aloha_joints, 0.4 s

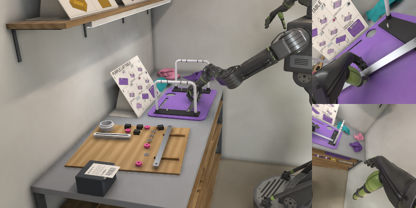R joints 57 96 -20 130 -85 87 -142, 354 -341 414, -2 -1 -100, 100 -1 -2, 96, tips 15 -12 123, 21 106 124, 4 106 125, -13 107 122, -28 104 102. L joints 53 19 -66 67 18 -71 73, 635 157 25, 0 -1 -100, -93 -38 0, 19, tips 14 -29 124, 23 -62 125, 6 -62 125, -10 -43 56, -22 -42 51. Torso joints 464. Base. Camera -409 1734 742, 61 -70 -36, -77 -64 -5
[0.926, 0.330, -1.154, 1.177, 0.315, -1.236, 1.271, 0.19, 0.014, -0.029, 0.124, 0.023, -0.062, 0.125, 0.006, -0.062, 0.125, -0.010, -0.043, 0.056, -0.022, -0.042, 0.051, 1.001, 1.677, -0.341, 2.270, -1.486, 1.524, -2.475, 1.00, 0.015, -0.012, 0.123, 0.021, 0.106, 0.124, 0.004, 0.106, 0.125, -0.013, 0.107, 0.122, -0.028, 0.104, 0.102, 0.464, 0.000, 0.000, 0.000]

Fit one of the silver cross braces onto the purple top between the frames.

[0.927, 0.330, -1.154, 1.179, 0.316, -1.237, 1.269, 0.29, 0.014, -0.023, 0.125, 0.023, -0.068, 0.125, 0.006, -0.068, 0.125, -0.010, -0.043, 0.056, -0.022, -0.042, 0.051, 1.001, 1.684, -0.349, 2.264, -1.475, 1.510, -2.474, 1.00, 0.015, -0.012, 0.123, 0.021, 0.106, 0.124, 0.004, 0.106, 0.125, -0.013, 0.107, 0.122, -0.028, 0.104, 0.102, 0.464, 0.000, 0.000, 0.000]
